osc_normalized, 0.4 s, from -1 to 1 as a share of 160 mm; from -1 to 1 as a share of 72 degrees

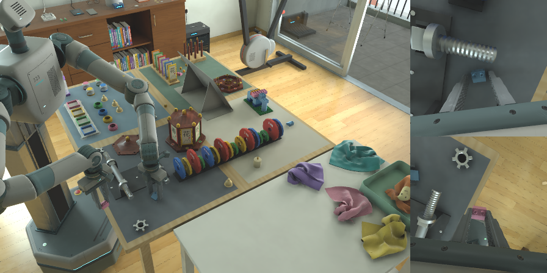R 461 -321 908, 0 0 -100, -47 -88 0, 31. L 620 -150 805, 0 0 -100, 90 -43 0, 48. Base. Camera 1057 -1140 2024, -16 75 -64, 98 20 0

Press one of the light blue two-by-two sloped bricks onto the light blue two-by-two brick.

[0.000, 0.000, 0.000, 0.000, 0.000, 0.000, 1.00, -0.001, 0.002, 0.001, 0.002, 0.005, 0.002, 1.00, 0.000, 0.000, 0.000]
